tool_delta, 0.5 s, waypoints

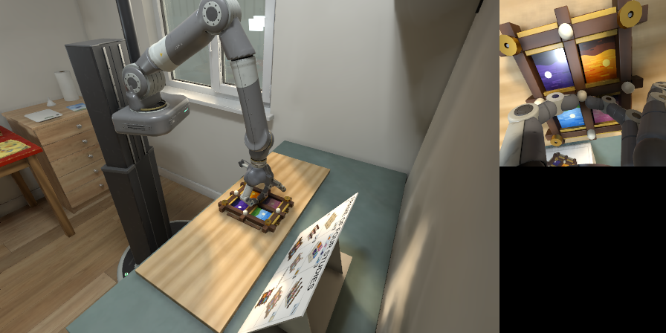R 36 672 798, 0 100 0, 74 0 67, 10, tips 0 -19 157, 30 121 161, 0 14 159, -30 125 156. Base. Camera 729, 0 54 84, 100 -1 0

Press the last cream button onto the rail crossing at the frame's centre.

R500500520500500500490t500517490i500504496m500475486r500500500 B500500500
